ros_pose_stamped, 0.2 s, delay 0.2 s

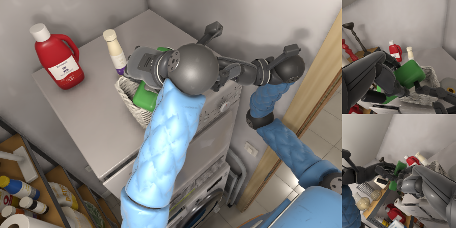R 384 -91 1884, -10 99 -3, 99 10 9, 0, tips 35 77 94, 29 109 121, 6 40 65, -13 38 60. L 481 -31 1908, 34 -27 -90, -89 -40 -21, 54, tips 17 -2 124, 26 -72 125, 6 -72 125, -15 -72 121. Camera 137 153 2294, 49 -29 -82, -63 -77 -10
right_pose: {position: {x: 0.3836, y: -0.0910, z: 1.8840}, orientation: {x: -0.457, y: -0.552, z: -0.492, w: 0.495}}
right_gripper: {position: 0.0000}
right_thumb: {thumb_x: 0.0355, thumb_y: 0.0772, thumb_z: 0.0944}
right_index: {index_x: 0.0294, index_y: 0.1090, index_z: 0.1209}
right_middle: {middle_x: 0.0056, middle_y: 0.0399, middle_z: 0.0646}
right_ring: {ring_x: -0.0130, ring_y: 0.0378, ring_z: 0.0596}
left_pose: {position: {x: 0.4806, y: -0.0308, z: 1.9080}, orientation: {x: 0.806, y: -0.548, z: 0.221, w: 0.019}}
left_gripper: {position: 0.0536}
left_thumb: {thumb_x: 0.0172, thumb_y: -0.0020, thumb_z: 0.1236}
left_index: {index_x: 0.0258, index_y: -0.0720, index_z: 0.1248}
left_middle: {middle_x: 0.0056, middle_y: -0.0721, middle_z: 0.1248}
left_ring: {ring_x: -0.0148, ring_y: -0.0721, ring_z: 0.1211}

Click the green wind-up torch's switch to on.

right_pose: {position: {x: 0.3789, y: -0.1030, z: 1.8819}, orientation: {x: -0.452, y: -0.555, z: -0.495, w: 0.492}}
right_thumb: {thumb_x: 0.0360, thumb_y: 0.0771, thumb_z: 0.0951}
right_index: {index_x: 0.0292, index_y: 0.1104, index_z: 0.1204}
right_middle: {middle_x: 0.0056, middle_y: 0.0400, middle_z: 0.0651}
right_ring: {ring_x: -0.0130, ring_y: 0.0371, ring_z: 0.0602}
left_pose: {position: {x: 0.4800, y: -0.0319, z: 1.9059}, orientation: {x: 0.806, y: -0.550, z: 0.219, w: 0.014}}
left_gripper: {position: 0.0389}
left_thumb: {thumb_x: 0.0199, thumb_y: -0.0468, thumb_z: 0.1164}
left_index: {index_x: 0.0238, index_y: -0.0472, index_z: 0.1169}
left_middle: {middle_x: 0.0056, middle_y: -0.0583, middle_z: 0.1203}
left_ring: {ring_x: -0.0143, ring_y: -0.0655, ring_z: 0.1193}
